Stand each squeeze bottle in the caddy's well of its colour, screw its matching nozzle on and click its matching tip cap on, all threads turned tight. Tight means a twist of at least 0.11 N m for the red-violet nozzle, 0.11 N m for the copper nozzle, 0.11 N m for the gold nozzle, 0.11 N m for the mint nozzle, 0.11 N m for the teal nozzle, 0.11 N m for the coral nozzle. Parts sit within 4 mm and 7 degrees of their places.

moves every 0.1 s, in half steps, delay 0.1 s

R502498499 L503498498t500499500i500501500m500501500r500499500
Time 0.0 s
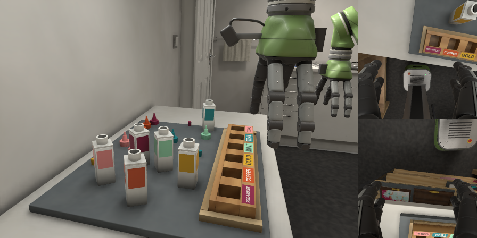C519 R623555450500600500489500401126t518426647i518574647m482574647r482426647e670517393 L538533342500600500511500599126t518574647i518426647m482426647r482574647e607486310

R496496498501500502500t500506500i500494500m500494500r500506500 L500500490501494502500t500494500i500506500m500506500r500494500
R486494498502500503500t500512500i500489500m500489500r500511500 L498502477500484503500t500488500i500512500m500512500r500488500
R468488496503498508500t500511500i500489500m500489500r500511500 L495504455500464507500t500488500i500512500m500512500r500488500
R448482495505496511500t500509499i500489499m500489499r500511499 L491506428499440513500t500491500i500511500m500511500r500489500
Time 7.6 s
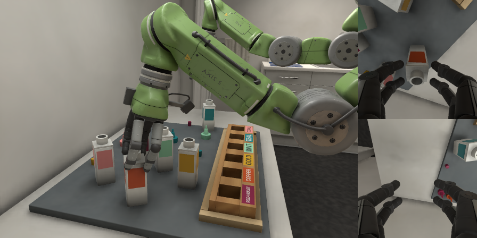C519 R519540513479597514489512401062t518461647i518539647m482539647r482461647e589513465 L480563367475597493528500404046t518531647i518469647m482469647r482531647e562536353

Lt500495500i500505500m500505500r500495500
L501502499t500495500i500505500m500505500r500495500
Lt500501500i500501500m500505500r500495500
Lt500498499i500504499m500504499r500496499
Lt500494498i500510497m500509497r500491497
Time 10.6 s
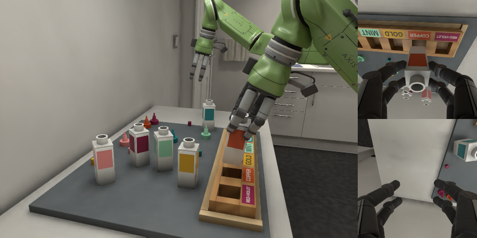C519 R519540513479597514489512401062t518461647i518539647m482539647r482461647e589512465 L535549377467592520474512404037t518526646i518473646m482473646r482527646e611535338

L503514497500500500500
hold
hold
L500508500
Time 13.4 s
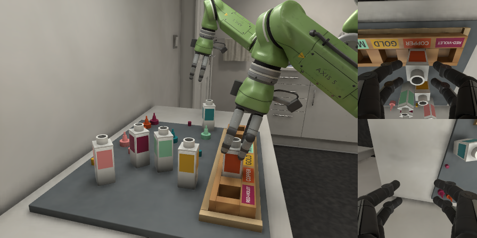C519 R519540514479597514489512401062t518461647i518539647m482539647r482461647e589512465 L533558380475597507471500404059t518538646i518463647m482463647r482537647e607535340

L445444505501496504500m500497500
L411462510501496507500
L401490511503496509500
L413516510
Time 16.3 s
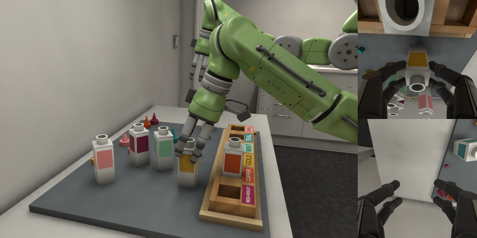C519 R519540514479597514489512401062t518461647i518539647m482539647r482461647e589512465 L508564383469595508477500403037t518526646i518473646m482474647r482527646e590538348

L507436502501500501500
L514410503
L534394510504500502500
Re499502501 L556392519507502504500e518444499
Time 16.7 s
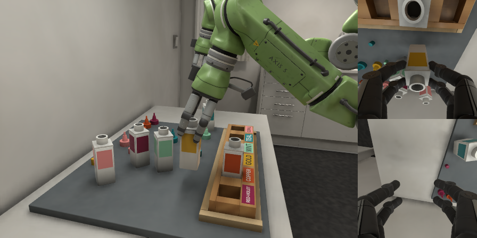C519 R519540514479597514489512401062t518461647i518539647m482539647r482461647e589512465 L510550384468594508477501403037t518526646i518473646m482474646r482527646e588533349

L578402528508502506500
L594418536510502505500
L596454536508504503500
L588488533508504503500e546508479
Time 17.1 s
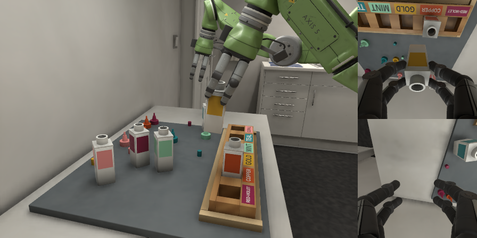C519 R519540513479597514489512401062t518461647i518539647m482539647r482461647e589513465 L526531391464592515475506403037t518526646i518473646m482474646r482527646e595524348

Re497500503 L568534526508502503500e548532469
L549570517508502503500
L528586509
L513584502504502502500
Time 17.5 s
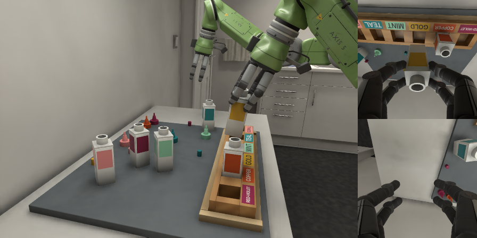C519 R519540514479597514489512401062t518461647i518539647m482539647r482461647e589513465 L539540396461590520473510404037t518526646i518473646m482474646r482527646e605530342

L504566499e525526477
L501540499e518508484
L503518497e507502493
Le500504500
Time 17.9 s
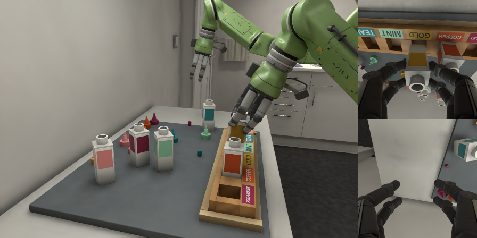C519 R519540514479597514489512401062t518461647i518539647m482539647r482461647e589512465 L539552397461590521473511404037t518526646i518473646m482474646r482527646e610537338

hold
hold
L500508500499498499500
L501516499
L504512493
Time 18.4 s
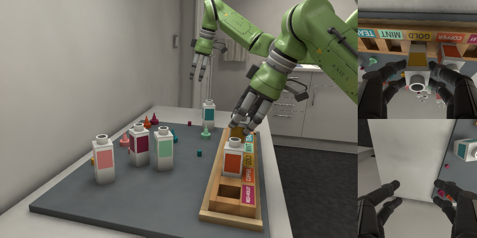C519 R519540514479597514489512401062t518461647i518539647m482539647r482461647e589513465 L539553397462590521474511404037t518526646i518473646m482474646r482527646e610538338

L508506488499500499500
L503506494493500496500
L495510510486500491500
L491518519482500489500
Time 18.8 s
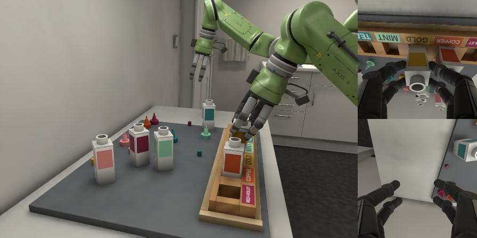C519 R519540513479597514489512401062t518461647i518539647m482539647r482461647e589513465 L540555396464592518474508404037t518526646i518473646m482474646r482527646e608537339

L489524518482500489500
L494526511489500494500
L498524504
L503518497
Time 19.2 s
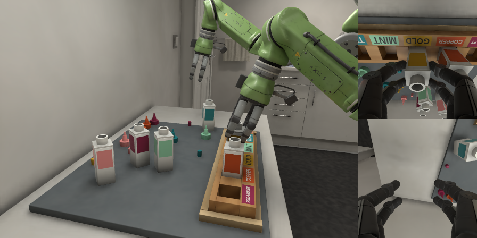C519 R519540514479597514489512401062t518461647i518539647m482539647r482461647e589513465 L538560399469595508474500403037t518526646i518473646m482474646r482527646e604536344

L503508497500500500500
L503504497
hold
hold
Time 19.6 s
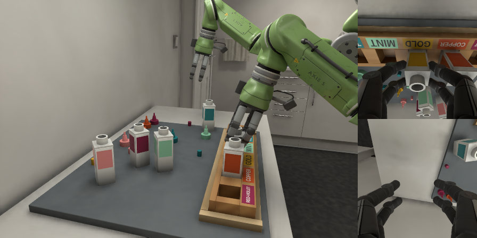C519 R519540513479597514489512401062t518461647i518539647m482539647r482461647e589513465 L538562399470595508474500403037t518526646i518473646m482474646r482527646e604537343

hold
L500500497500502500500t500493498i500510498m500510498r500489498
Lt500498499i500503499m500503499r500496499
L501498499501504501500t500501500i500499500m500499500r500501500
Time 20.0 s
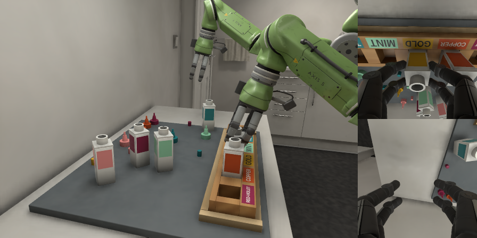C519 R519540514479597514489512401062t518461647i518539647m482539647r482461647e589513465 L538563399470595508474499403037t518526646i518473646m482474646r482527646e604537343

Lt500501500i500499500m500499500r500501500
L501500499500504500500t500502500i500498500m500499500r500502500
L502498496500504500500t500502500i500498500m500498500r500502500
L503486497t500506500i500494500m500494500r500506500
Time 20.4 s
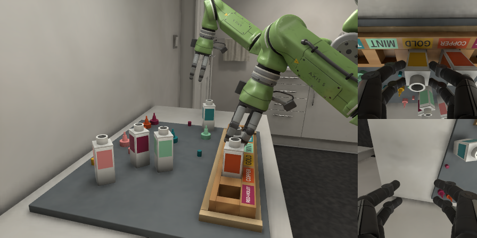C519 R519540514479597514489512401062t518461647i518539647m482539647r482461647e589513465 L538563399470595509472500404041t518528646i518471647m482472646r482529647e604537343

L503472497t500510500i500491500m500490500r500510500
L500458497500502500500
L489452494499506499500
L462454489497514497500i500497500
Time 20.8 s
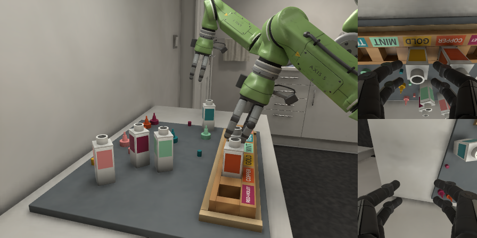C519 R519540514479597514489512401062t518461647i518539647m482539647r482461647e589513465 L538558399470595509470500405057t518537646i518464647m482464647r482537647e604535344

L431460482497522497500
L402468477497528497500m500499500
L386474475497534497500
L379480473497536497500
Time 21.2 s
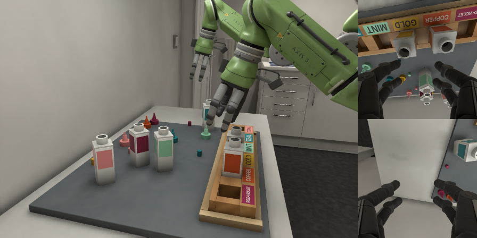C519 R519540514479597514489512401062t518461647i518539647m482539647r482461647e589513465 L525549396474596512457499410062t518539646i518461647m482462646r482539647e595528349

L379486473499538499500
L379490473499538499500
L378492472499538501500
L376496473499536501500
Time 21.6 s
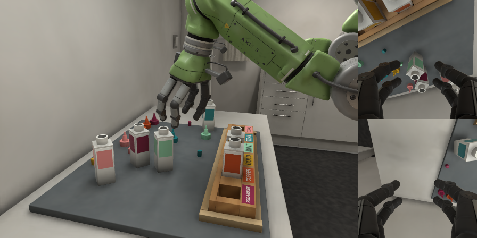C519 R519540514479597514489512401062t518461647i518539647m482539647r482461647e589513465 L496546390482597517431500427062t518539646i518461647m482461646r482539647e570518354

L378500475501536501500
L381506477501536501500
L386512480501534501500
L408520487503528503500
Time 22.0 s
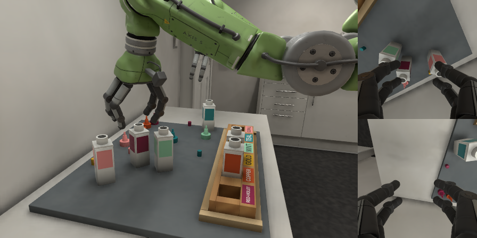C519 R519540514479597514489512401062t518461647i518539647m482539647r482461647e589513465 L474547386487597521416500445062t518539646i518461647m482461646r482539647e553510354

L434526493503520503500
L465530500501510504500
L487524504
L501516504500500503500
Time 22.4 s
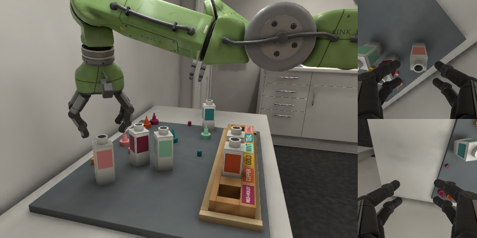C519 R519540513479597514489512401062t518461647i518539647m482539647r482461647e590513465 L458552384490597523409501459062t518539646i518461647m482461646r482539647e540503354

L503504503
hold
hold
L500514500t500497500i500503500m500503500r500497500
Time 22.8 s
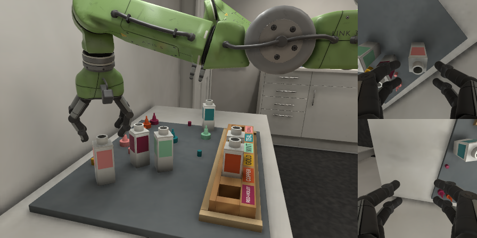C519 R519540514479597514489512401062t518461647i518539647m482539647r482461647e589513465 L458554385489597523409500459062t518539646i518461647m482461646r482539647e540504354

L501528501t500495500i500505500m500505500r500495500
L501538501
L501540501t500495500i500505500m500505500r500495500
L501534501t500495500i500505500m500505500r500495500
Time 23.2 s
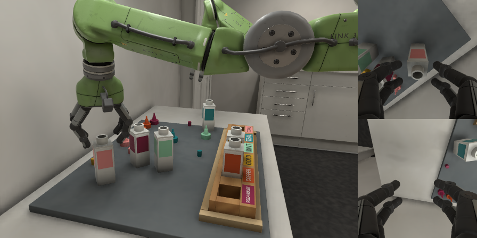C519 R519540513479597514489512401062t518461647i518539647m482539647r482461647e589513465 L458559385490597523409500459054t518535646i518465647m482465646r482535647e540506355

L501522501t500495500i500505500m500505500r500495500
L503510500t500495500i500505500m500505500r500495500
Lt500495500i500505500m500505500r500495500
L503498497t500495500i500505500m500505500r500495500
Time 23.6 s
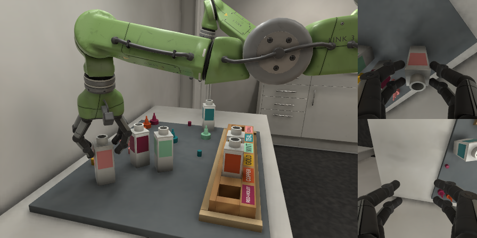C519 R519540513479597514489512401062t518461647i518539647m482539647r482461647e589513465 L458565386490597523409500459043t518529646i518470647m482470647r482530647e540508355

Lt500498500i500501500m500505500r500495500
Li500504499m500503499r500496499
Lt500495499i500509498m500508498r500492498
Lt500491497i500514496m500513496r500487496
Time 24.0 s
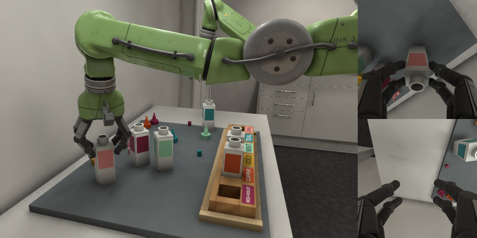C519 R519540513479597514489512401062t518461647i518539647m482539647r482461647e589513465 L458565386489597523409500459039t518527647i518472647m482472647r482527647e540508355

Lt500490497i500514496m500514496r500486496
L501490499
L501474499
L503448497
L504416499
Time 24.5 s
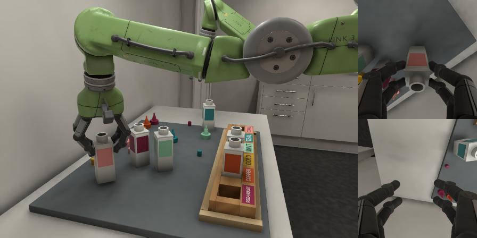C519 R519540513479597514489512401062t518461647i518539647m482539647r482461647e589513465 L457563386489597523409500459037t518526646i518473646m482473646r482527647e540507355

Re496502501 L507390502e493444504
L515374508500504500500
L536378521500508500500
L562394540503512500500
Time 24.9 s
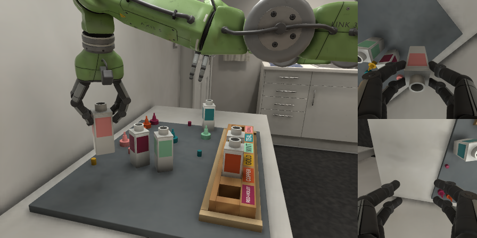C519 R519540513479597514489512401062t518461647i518539647m482539647r482461647e589513465 L459539387489597524408499460037t518526646i518473646m482473646r482527647e540496356

L586420557503518500500
L602444569501522501500
L611470575501524501500
L613488578503526500500
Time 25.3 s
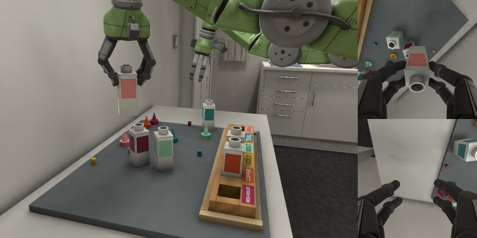C519 R519540513479597514489512401062t518461647i518539647m482539647r482461647e589513465 L474524397490596526405498470037t518526646i518473646m482473646r482527647e548495359

L613500578503526500500
L613510578504524502500e563526521
L613520575504524502500e565530516
L613526575504524502500
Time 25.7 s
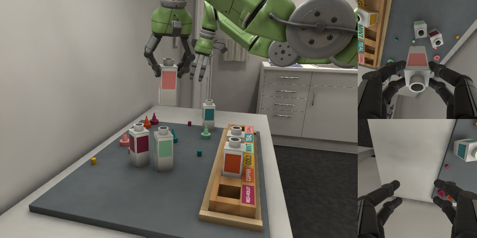C519 R519540514479597514489512401062t518461647i518539647m482539647r482461647e589513465 L500524416493595530401496489037t518526646i518473646m482473646r482527647e566502364

L612532576504526502500
L611536575504524504500
L608540572504524504500
L607544570506524503500
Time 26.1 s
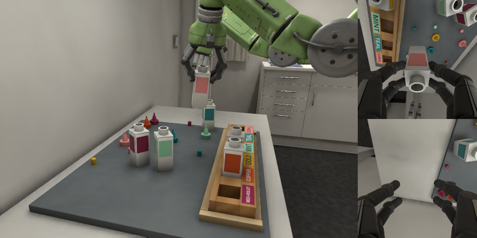C519 R519540514479597514489512401062t518461647i518539647m482539647r482461647e589513465 L520529430495594533400493504037t518526646i518473646m482473646r482527647e575508367

L605548569506524503500
L602554569506522503500
L591558560504518502500
L576558549504512502500
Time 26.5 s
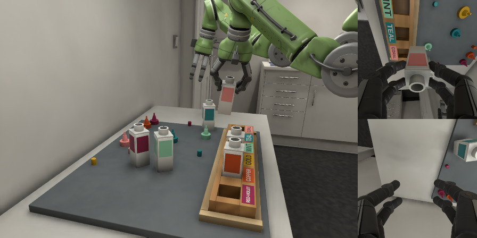C519 R519540514479597514489512401062t518461647i518539647m482539647r482461647e589513465 L542540446498593536403490520037t518526646i518473646m482473646r482527647e585517369

L553552533503508503500
L526542514
L508526500
L500510497501500499500
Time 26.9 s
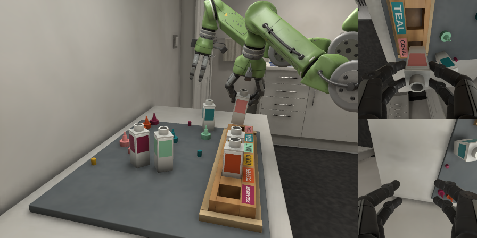C519 R519540514479597514489512401062t518461647i518539647m482539647r482461647e589513465 L553552454498593537404488526037t518526646i518473646m482473646r482527647e590524369

hold
hold
L503498497
L503504497
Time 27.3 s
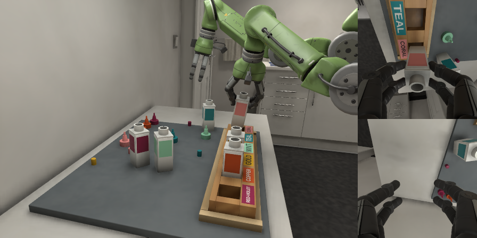C519 R519540514479597514489512401062t518461647i518539647m482539647r482461647e589513465 L553552454499593538404488526037t518526646i518473646m482473646r482527647e590525369

L503512497
L503514494500498500500
L508508488
L505504490496500498500
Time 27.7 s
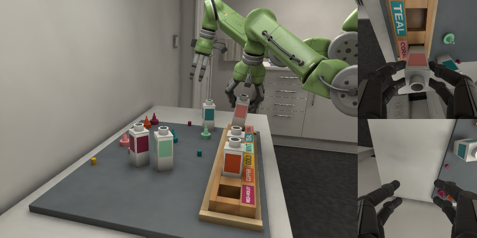C519 R519540514479597514489512401062t518461647i518539647m482539647r482461647e589513465 L554554453499593538404488525037t518526646i518473646m482473646r482527647e591526368

L499508501489500494500
L492514515482500489500
L491522519481500488500
L492526515486500491500
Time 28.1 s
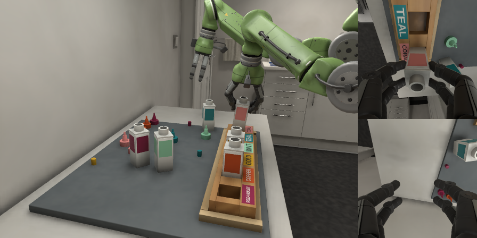C519 R519540513479597514489512401062t518461647i518539647m482539647r482461647e589513465 L553557454503596529404495526037t518526646i518473646m482473646r482527646e587522375

L497526506493500496500
L500520497
L502510496
L502506496
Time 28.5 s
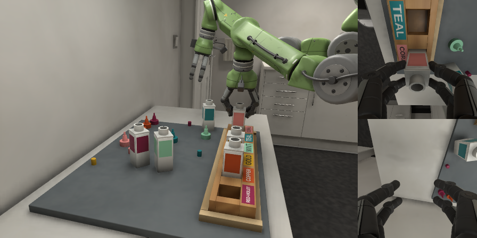C519 R519540514479597514489512401062t518461647i518539647m482539647r482461647e589513465 L552562456507597524404500527037t518526646i518473646m482473646r482527646e586522376

hold
hold
hold
hold
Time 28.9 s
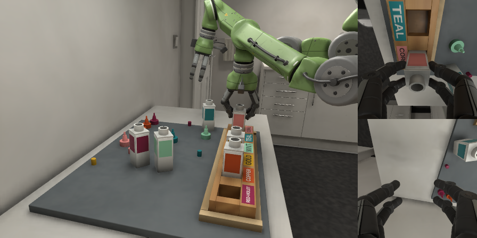C519 R519540514479597514489512401062t518461647i518539647m482539647r482461647e589513465 L552563456507597524404500526037t518526646i518473646m482473646r482527646e586522376

L501498499500498500500t500495499i500507499m500507499r500493499
Lt500501500i500501500m500501500r500499500
L501500499501496501500i500499500m500499500r500501500
R502496496500502500500e499502501 Lt500502500i500498500m500498500r500502500e503494497
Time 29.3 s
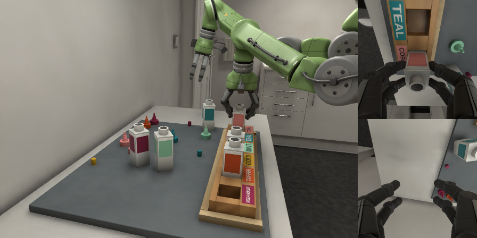C519 R519540514479597514489512401062t518461647i518539647m482539647r482461647e589513465 L552563456506597524403500525039t518527647i518472647m482472647r482527647e586522376

R502488493497516500500 L502500496500496500500t500502500i500498500m500498500r500502500
R503476483496534501500 L502496496t500503500i500497500m500498500r500503500
R513476458496560501500 L502486496500498500500t500507500i500493500m500493500r500507500
R518482428494582503500 L500468494i500494500
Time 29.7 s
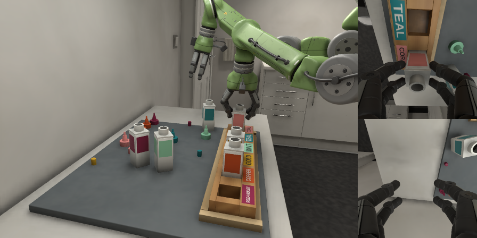C519 R519538512481597515477510403062t518461647i518539647m482539647r482461647e588512465 L552563456506597525403500523043t518529647i518470647m482470647r482529647e586521376

R526500402493594504500 L496454484500498500500t500505500
R531518386494596505500 L487448471500496500500
R532538385497596506500 L471452445497492500500
R528552395500592506500 L453458418496488501500
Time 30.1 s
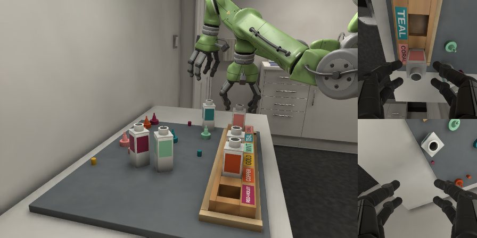C519 R524538495489597521424505435062t518461647i518539647m482539647r482461647e592516454 L550555453505597525402499521055t518536647i518465647m482464647r482535647e586519375

R523562422500582506500 L438464399494482500500
R517562448500568506500 L434468392493478501500
R508550476501540504500 L432472389491474503500
R504534496501518501500 L430474387491470503500
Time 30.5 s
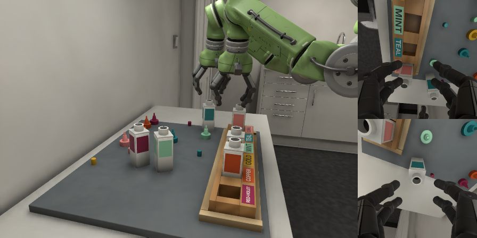C519 R529549478498597525401500489062t518461647i518539647m482539647r482461647e597524445 L539547434502597522400500510055t518536647i518464647m482464647r482535647e584516366

R503514503 L433476387491470503500
R503504500 L432478386491470503500e485494470
L432482386491468503500e481496474
L430482384493468504500e478494474
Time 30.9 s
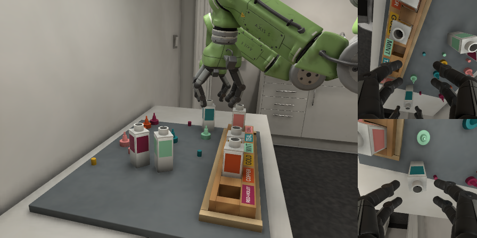C519 R529554478499597526400500497062t518461647i518539647m482539647r482461647e597528444 L522541408495598517401498486055t518536647i518464647m482464647r482535647e582513357

L430482384491470505500e477494475
L430486384491470505500e474494475
L429486386494468505500
L430488384494468505500
